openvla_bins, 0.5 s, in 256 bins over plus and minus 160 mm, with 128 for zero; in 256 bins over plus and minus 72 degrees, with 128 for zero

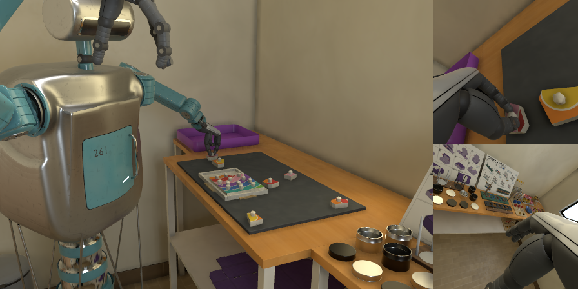R -125 -125 544, 0 97 26, 91 11 -40, 96, tips 15 -12 123, 21 106 124, 4 106 125. L -18 33 1607, 0 96 26, -74 18 -65, 2, tips 15 -34 124, 16 -58 125, 6 -44 72. Base. Camera 496, 0 -97 -26

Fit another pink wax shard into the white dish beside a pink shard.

128 128 128 128 128 128 255 128 128 128 128 128 128 128 128 128 132 104 110 128 137 130 0 128 126 128 128 128 128 128 128 124 128 128 128
